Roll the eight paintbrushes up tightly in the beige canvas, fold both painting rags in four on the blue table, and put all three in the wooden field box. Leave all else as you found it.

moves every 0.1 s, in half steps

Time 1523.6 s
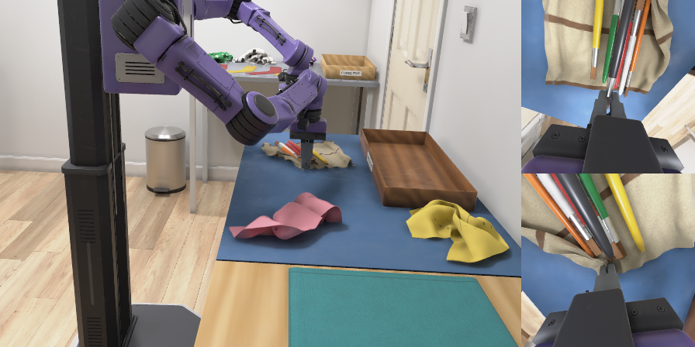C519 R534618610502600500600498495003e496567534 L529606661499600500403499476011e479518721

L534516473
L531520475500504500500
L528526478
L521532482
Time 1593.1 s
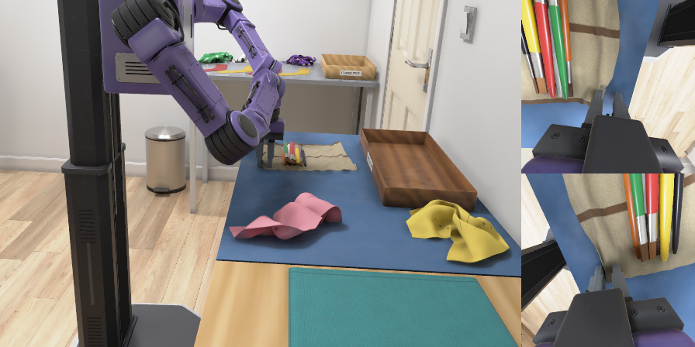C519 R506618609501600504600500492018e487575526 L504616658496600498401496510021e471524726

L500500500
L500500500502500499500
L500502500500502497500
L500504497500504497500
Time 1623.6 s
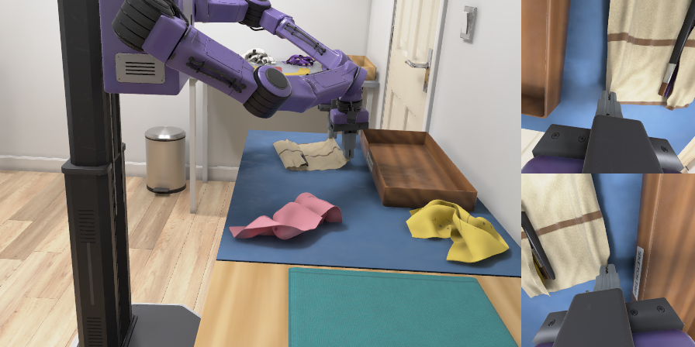C519 R564611616508599508599491510003e503555549 L558611663500600492400499497002e494522708

R489464499504500502500 L487466498496498501500e486490517
R486464499504500502500 L485464498496498501500e485490519
R485464498504500502500 L483464499496498501500e483490520
R480464499504500502500 L483464499496496501500e483490520
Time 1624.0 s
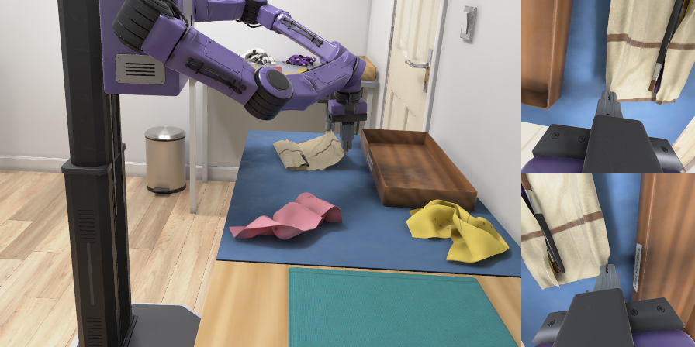C519 R562605616507599510599492510003e504555545 L556606662499599490400499496002e492520711

R479466497504500502500 L479466497494496502500
R476470497504500502500e497508481 L477470498
R476472497505498503500 L476472497496498501500
R473476497 L475474498496498501500
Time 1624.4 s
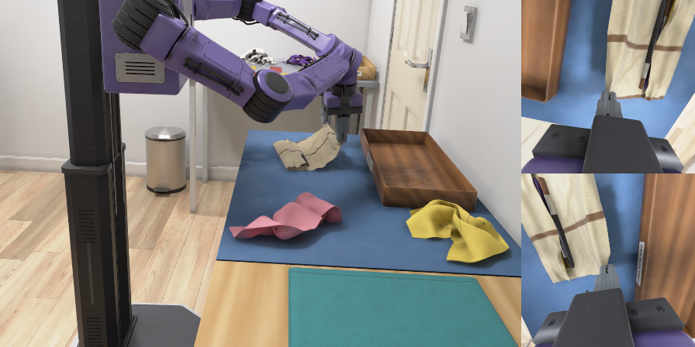C519 R557599615506599513599492510003e504556542 L552600662499599487400498494002e488518715

R473476497504500502500 L473476497496498501500
R470478497504500502500 L472478498496498501500
R469478498 L469480495496498501500
R466480498504500502500e494510481 L468480496496498501500
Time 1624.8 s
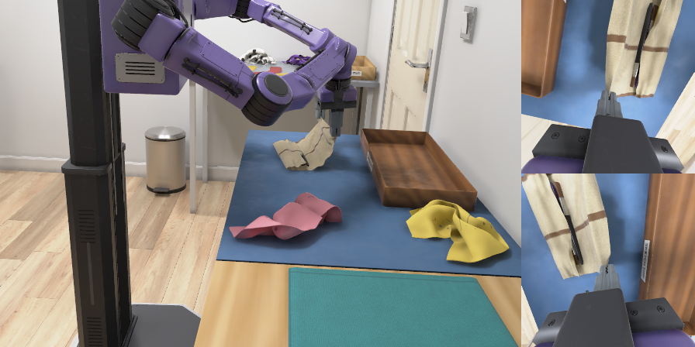C519 R552595615506599515599492510003e504557538 L547596661499599484400498492002e484517718

R466480498 L466480495496498501500
R463482497504500502500 L463480497496498501500
R462482496504500502500 L463482497496498501500
R462484496 L463484497
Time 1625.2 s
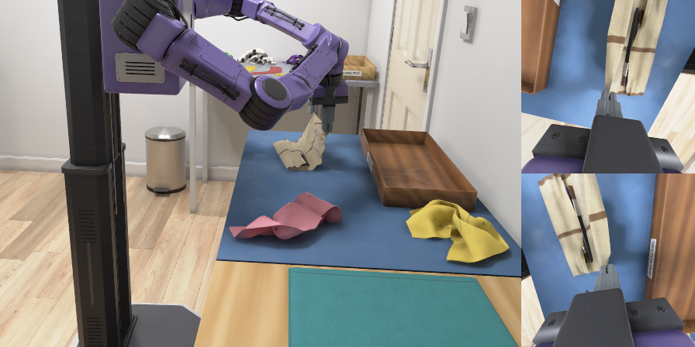C519 R547593614506598518599493510003e503558534 L542593661499598482400498491002e479516721

R462486496504500502500e493510480 L462486496497498503500
R462490496e491512481 L464488495496498501500
R462492496504500502500e490512482 L462490496496498501500
R462496496e491510481 L462494496
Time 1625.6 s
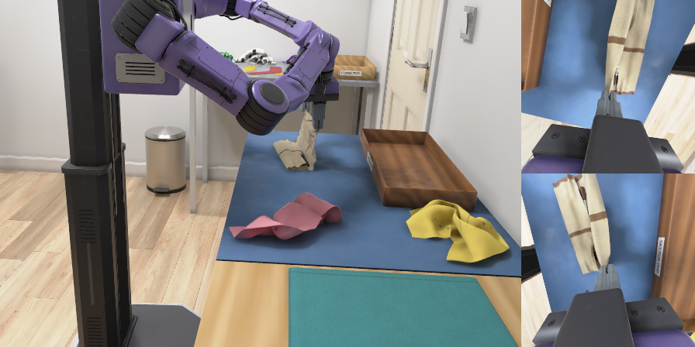C519 R540590613505598520599493509003e502560530 L535591660499598480401497490002e474516724

R462498496502498499500e491508481 L463498497499498498500
R460502497e490510482 L463502497499500496500
R462502496500500497500 L462502496498500494500
R460504497500500497500 L462504496498500494500
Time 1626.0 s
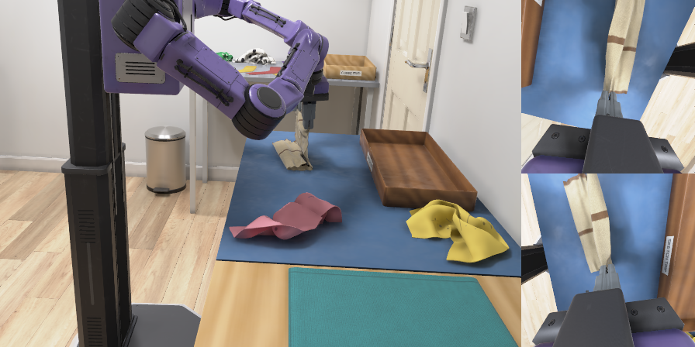C519 R533591613506598521599491510003e500561527 L528591659501598479401499490002e469517727

R460506497500500497500 L462504496500500494500
R459508496500500497500 L462506496500500494500
R462508496499500496500e488514486 L462508496500500494500
R464508495499500496500e487514488 L465508496499500493500
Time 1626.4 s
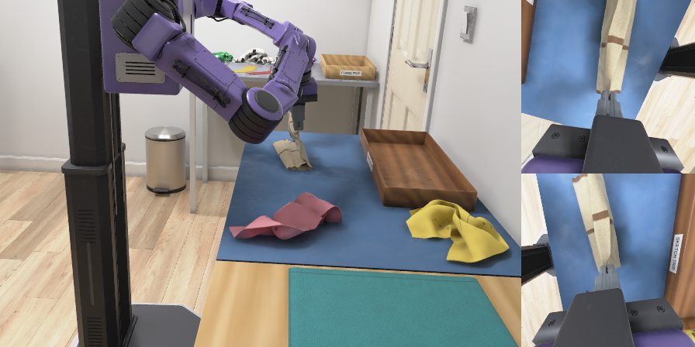C519 R527592612509597521599489510003e498562524 L522592659505598479401503490002e464518729

R465510496499500496500e486516491 L465510496499500493500
R466512498500500494500 L465512496499500493500
R466516498499500493500 L468516496499500493500
R469518498499500493500 L469518495499500493500
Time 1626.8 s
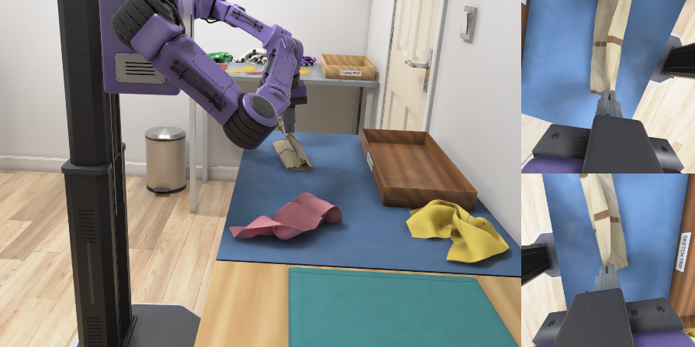C519 R521594611512597520598486510003e496565522 L517594658509597478401507490002e458520730

R470522497499500493500 L470520497499500493500
R473522497500500494500 L475520498500500494500
R475522498500500494500e481518493 L477520498500500494500
R480520499 L480520499500500494500
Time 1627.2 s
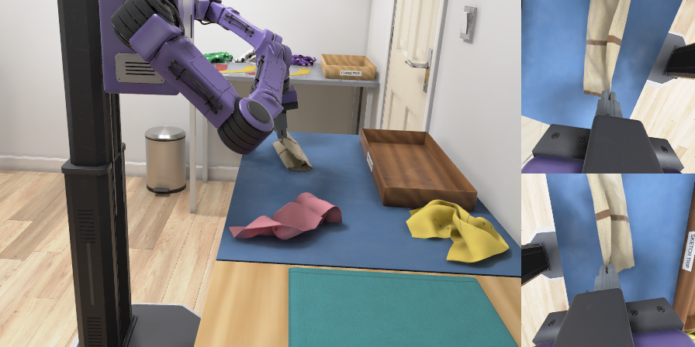C519 R517598611516597520598482510003e494567520 L512598658513597478401511490002e454521731

R485518498499500496500 L483518499
R487516498499500496500 L486514499499500496500
R490512498 L490510498
R493508498 L493508498500500497500
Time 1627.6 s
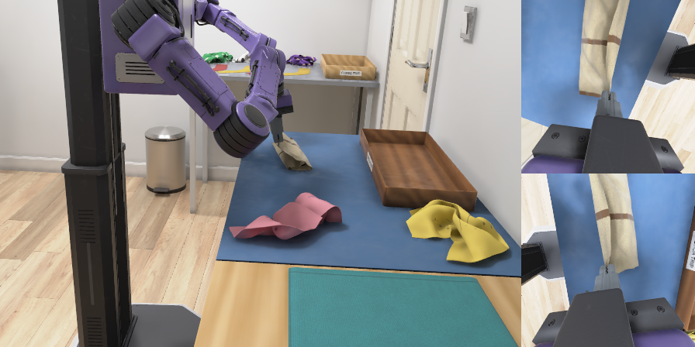C519 R515600611518596520597480510003e492569520 L510600657515596478401513490002e451522732

R494506500
L497504500
hold
hold
